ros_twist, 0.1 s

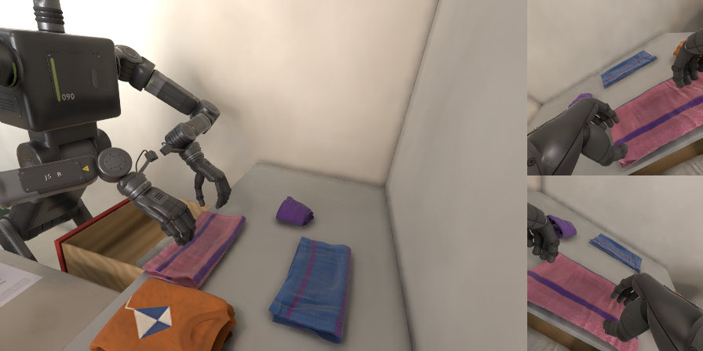R 484 -103 867, 12 18 -98, 99 9 14, 39, tips 15 20 124, 21 74 125, 4 74 126, -13 74 121, -27 76 109. L 471 67 867, 15 -16 -98, -99 -9 -14, 39, tips 15 -20 125, 21 -74 125, 4 -74 125, -13 -74 122, -27 -76 109. Base. Camera 875 -593 1304, -32 86 -40, 92 38 9

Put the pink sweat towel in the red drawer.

right_twist: {linear: {x: 0.143, y: -0.033, z: -0.014}, angular: {x: -0.10, y: 0.19, z: 0.01}}
right_gripper: {position: 0.039}
right_thumb: {thumb_x: 0.000, thumb_y: 0.000, thumb_z: 0.000}
right_index: {index_x: 0.000, index_y: 0.000, index_z: 0.000}
right_middle: {middle_x: 0.000, middle_y: 0.000, middle_z: 0.000}
right_ring: {ring_x: 0.000, ring_y: 0.000, ring_z: 0.000}
right_little: {little_x: 0.000, little_y: 0.000, little_z: 0.000}
left_twist: {linear: {x: 0.133, y: -0.036, z: -0.012}, angular: {x: -0.03, y: 0.21, z: 0.00}}
left_gripper: {position: 0.039}
left_thumb: {thumb_x: 0.000, thumb_y: 0.000, thumb_z: 0.000}
left_index: {index_x: 0.000, index_y: 0.000, index_z: 0.000}
left_middle: {middle_x: 0.000, middle_y: 0.000, middle_z: 0.000}
left_ring: {ring_x: 0.000, ring_y: 0.000, ring_z: 0.000}
left_little: {little_x: 0.000, little_y: 0.000, little_z: 0.000}
cmd_vel: {linear: {x: 0.000, y: 0.000}, angular: {z: 0.00}}
